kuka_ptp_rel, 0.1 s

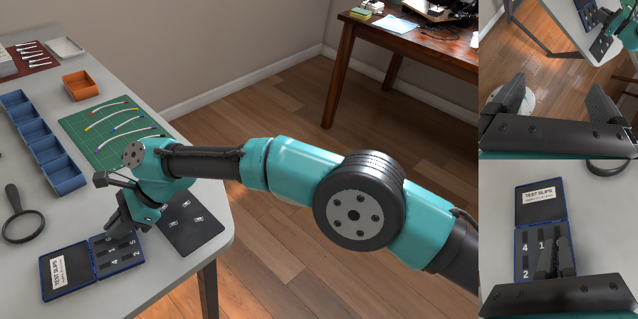R joints -12 78 37 32 48 101, 865 65 33, 25 72 -65, 94 -33 0, 7. L joints 2 8 128 146 -13 52, 488 203 251, 54 -15 -83, 36 -85 39, 94. Camera 397 194 643, 49 -53 -69, -72 -69 2

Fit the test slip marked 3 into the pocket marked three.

R: GRIP(15.2)
